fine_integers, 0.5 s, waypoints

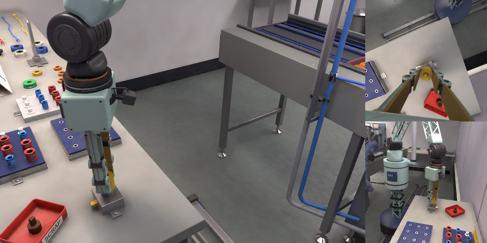R 613 532 84, 0 0 -100, -86 51 0, 39. Camera 37 687 601, 71 -45 -54, -54 -84 1
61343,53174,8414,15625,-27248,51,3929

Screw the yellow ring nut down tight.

61352,53169,8422,15256,-27456,47,5159
